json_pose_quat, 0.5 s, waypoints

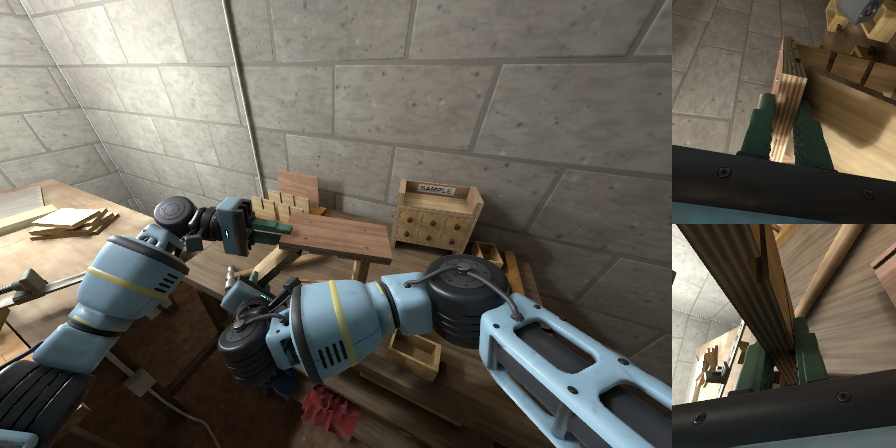R 564 144 933, 92 20 -34, -10 -71 -70, 18. L 565 68 1060, -15 -98 -13, 2 13 -99, 18. Base. Head -4 35. Camera 200 -7 1332, 82 -6 -57, -7 -100 0
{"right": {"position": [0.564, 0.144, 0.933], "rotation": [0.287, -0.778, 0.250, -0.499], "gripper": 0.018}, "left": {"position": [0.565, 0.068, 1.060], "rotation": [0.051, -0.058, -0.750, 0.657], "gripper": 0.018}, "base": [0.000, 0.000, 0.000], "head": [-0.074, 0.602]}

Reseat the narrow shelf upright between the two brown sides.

{"right": {"position": [0.566, 0.168, 0.953], "rotation": [0.367, -0.741, 0.291, -0.481], "gripper": 0.000}, "left": {"position": [0.565, 0.066, 1.058], "rotation": [0.051, -0.058, -0.749, 0.658], "gripper": 0.000}, "head": [-0.071, 0.602]}
